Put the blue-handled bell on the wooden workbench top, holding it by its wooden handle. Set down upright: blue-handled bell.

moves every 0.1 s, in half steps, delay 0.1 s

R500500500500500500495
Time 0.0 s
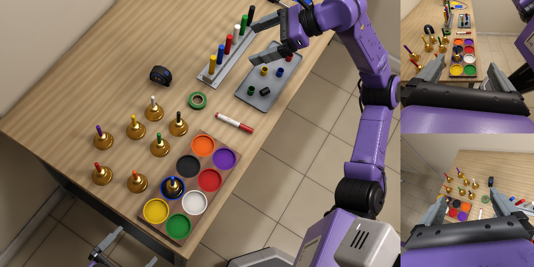C566 R541704400422563501510510599094e633737389 L475746289553541574577513438094e501716185

R492514486502500499500
R481536464502500496494
R466562438501502492500
R457580419502502489495
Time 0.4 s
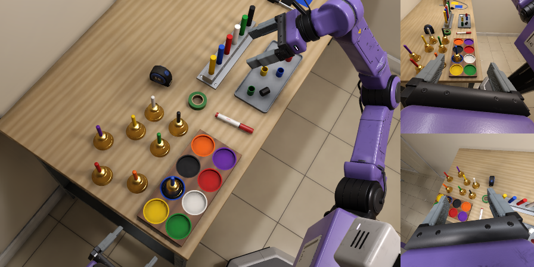C566 R539707397423564502510509599083e633737389 L475746289553541574577513438094e501716185

R452592409502502489500
R451596404502502489495
R450598403502500489500
R449598401502500489494
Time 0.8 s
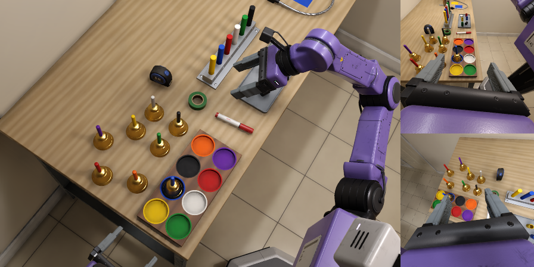C566 R531722382427569504513507599073e634740389 L475746289553541574577513438094e501716185

R447598402502500489500
R448598404502502489495
R447600405503502488500
R448600407503502488495
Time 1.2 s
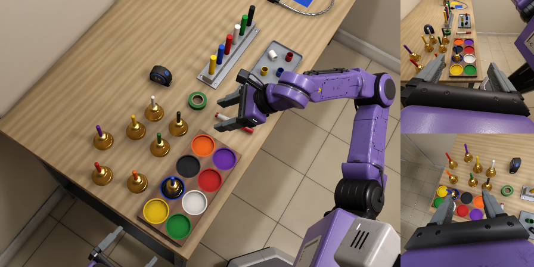C566 R521741364433574506514505599062e627737390 L475746289553541574577513438094e501716185

R446600408502500489500
R446602411502500489494e413484500
R444604415502500489500
R442604419502502489495
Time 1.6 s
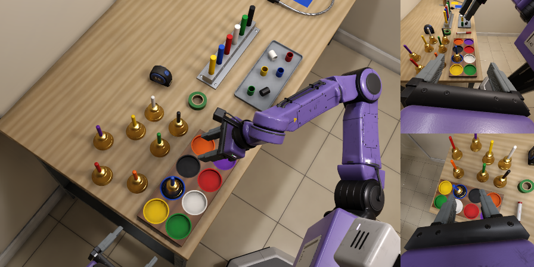C566 R513756351438578508515502599051e617734391 L475746289553541574577513438094e501716185

R445598433503502490500
R449586451502502493500
R463562470501500494500
R478534487500500497500
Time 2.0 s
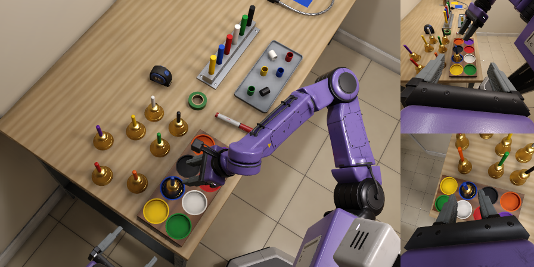C566 R504772340443581509516500599046e601733389 L475746289553541574577513438094e501716185

hold
hold
hold
hold
R484520505
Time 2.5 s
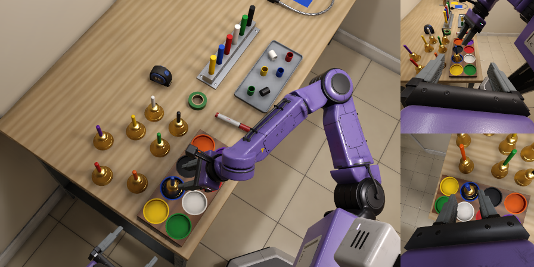C566 R502775339443582509516500599046e597733388 L475746289553541574577513438094e501716185

R469540508
R456560511
R450564510
R459556508
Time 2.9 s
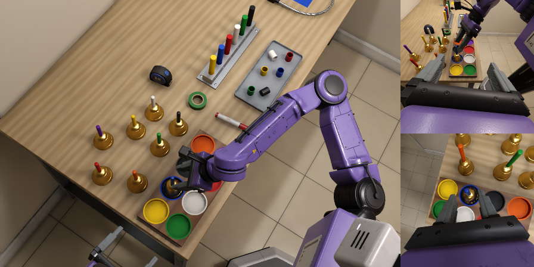C566 R497782340444582509516500599046e594735388 L475746289553541574577513438094e501716185

R469542505
R482526503
R488516501
hold
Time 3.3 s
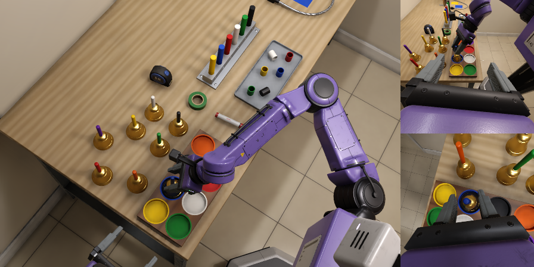C566 R492789341443582509516500599046e589738387 L475746289553541574577513438094e501716185

hold
hold
R502500499500500500460
R502500499500500500460
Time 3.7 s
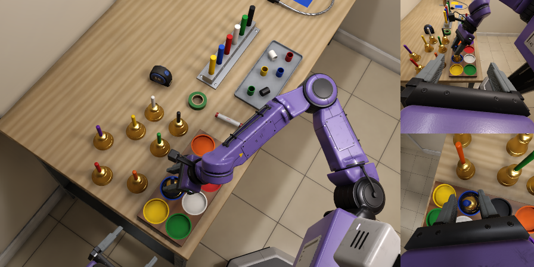C566 R491789341443582509516500599046e589738387 L475746289553541574577513438094e501716185

R500500500500500500460
R500500500500500500484
hold
hold
hold
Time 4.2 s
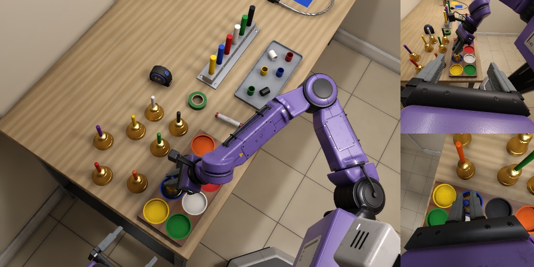C566 R491789341443582509516500599015e589738387 L475746289553541574577513438094e501716185

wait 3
R500474500
R496450505
R473438530500504500500
R447446559500508500500
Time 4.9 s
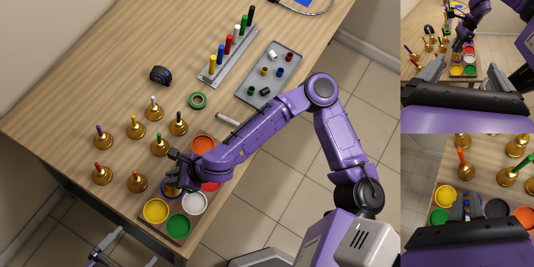C566 R491785342443582509516500599015e589737387 L475746289553541574577513438094e501716185

R419466585500510500500
R402482596501510502500
R390494590501510502500
R384500579501512502500
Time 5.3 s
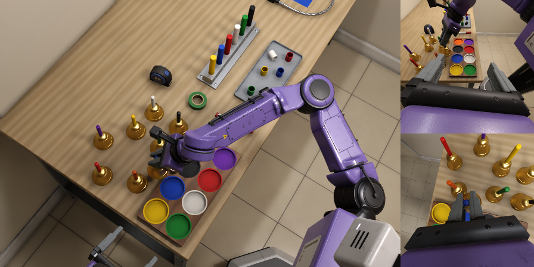C566 R478779355445582512521500598015e585735385 L475746289553541574577513438094e501716185

R388508564501512502500
R398520551502510503500
R426534535
R454540522
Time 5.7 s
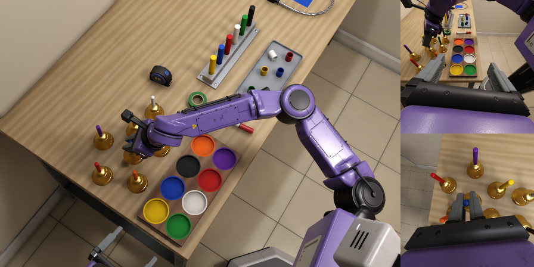C566 R458782366445582516528500596015e570738376 L475746289553541574577513438094e501716185

R478530511500502503500
hold
hold
hold
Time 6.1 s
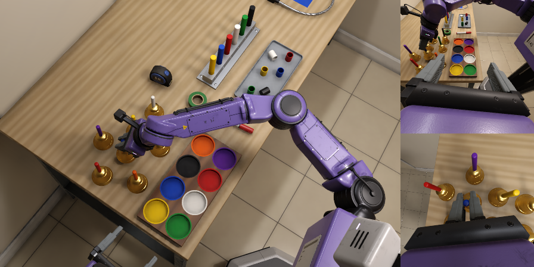C566 R455786368444582516528500596015e568741375 L475746289553541574577513438094e501716185

hold
hold
R502510499
R502520499
R502526499
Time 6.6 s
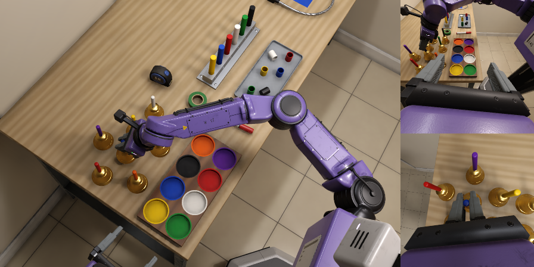C566 R455787368445582516528500596015e568741375 L475746289553541574577513438094e501716185

R500524500
R500518500
R500514500
hold
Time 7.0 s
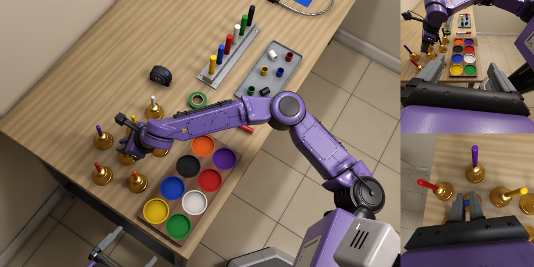C566 R455791368444582516528500596011e568743376 L475746289553541574577513438094e501716185

hold
hold
hold
R500500500500500500535
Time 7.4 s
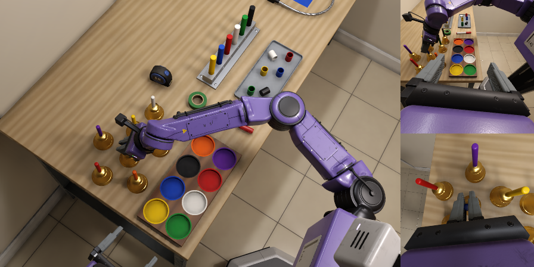C566 R455791368444582516528500596012e568743376 L475746289553541574577513438094e501716185

hold
hold
hold
hold
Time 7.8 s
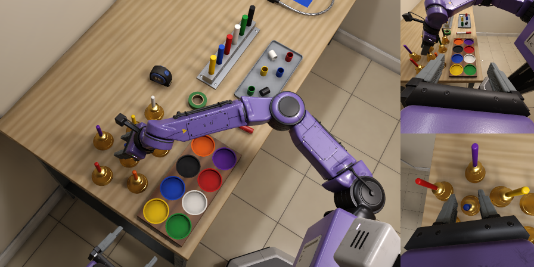C566 R455791368444582516528500596047e568743376 L475746289553541574577513438094e501716185

R506490498e502500503
R513474498e508494507
R525450494
R536426491500500500524
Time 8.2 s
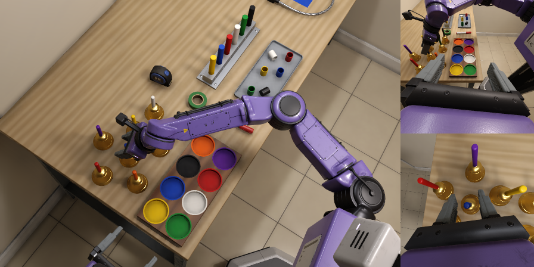C566 R456789367445582516528500596047e568743376 L475746289553541574577513438094e501716185

R543410488
R546402485500500500540
R545408487502500499524
R539420489
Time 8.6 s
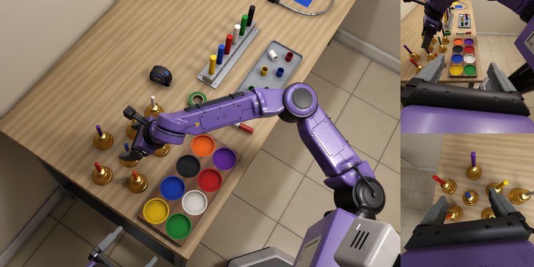C566 R463775365444581516528500596094e574737379 L475746289553541574577513438094e501716185

R528444491
R516470495499500498500
hold
R500498500
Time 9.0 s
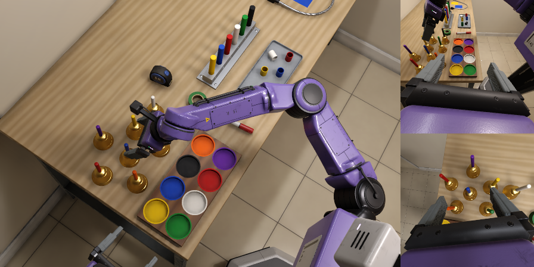C566 R468766364445582517528500596094e578731379 L475746289553541574577513438094e501716185

hold
hold
hold
hold
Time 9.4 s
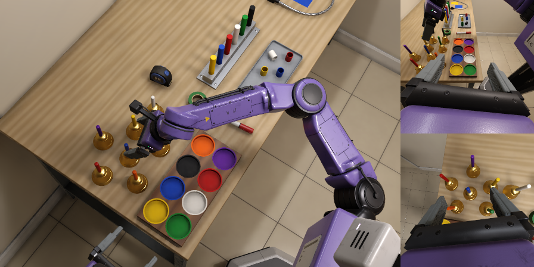C566 R468766364445582516528500596094e578731379 L475746289553541574577513438094e501716185

hold
hold
hold
hold
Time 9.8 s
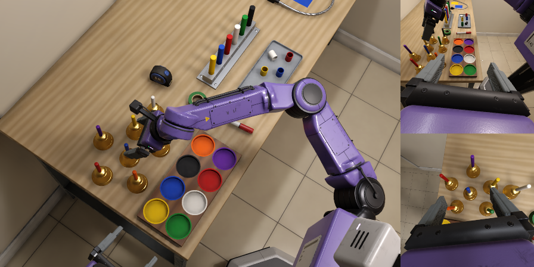C566 R468766364445582516528500596094e578731379 L475746289553541574577513438094e501716185

hold
hold
hold
hold
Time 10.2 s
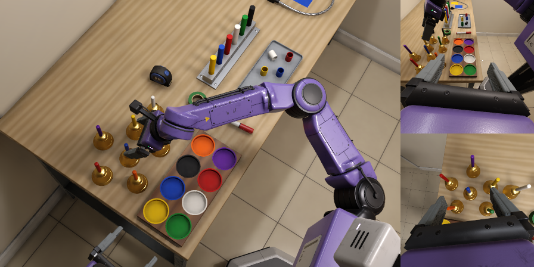C566 R468766364445582516528500596094e578731379 L475746289553541574577513438094e501716185

done
